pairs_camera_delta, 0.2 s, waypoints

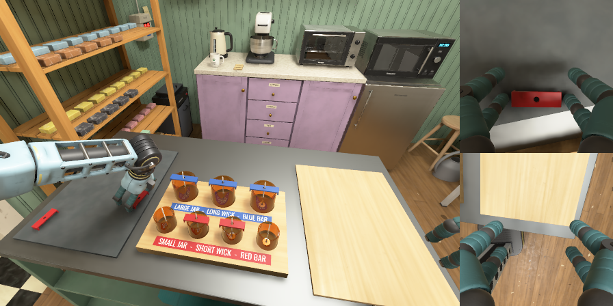R 371 146 320, 0 64 77, 100 0 0, 76, tips 19 -46 131, 19 46 131, -19 46 131, -19 -47 131. L -299 131 660, -41 60 68, 37 -57 73, 71, tips 19 44 131, 19 -44 131, -19 -44 131, -19 44 131. Base. Camera 546, 0 -78 -62

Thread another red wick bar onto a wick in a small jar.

R: position x=+0 y=+0 z=+0 grip=+1 thumb thumb_x=+0 thumb_y=+0 thumb_z=+0 index index_x=+0 index_y=+1 index_z=+0 middle middle_x=+0 middle_y=+1 middle_z=+0 | L: position x=+0 y=+0 z=+0 rotation rx=+0.1 ry=+0.0 rz=+0.0 grip=-2 thumb thumb_x=+0 thumb_y=-2 thumb_z=+0 index index_x=+0 index_y=+2 index_z=+0 middle middle_x=+0 middle_y=+2 middle_z=+0 ring ring_x=+0 ring_y=-2 ring_z=+0 | base forward=+0 left=+0 turn_left=+0.0
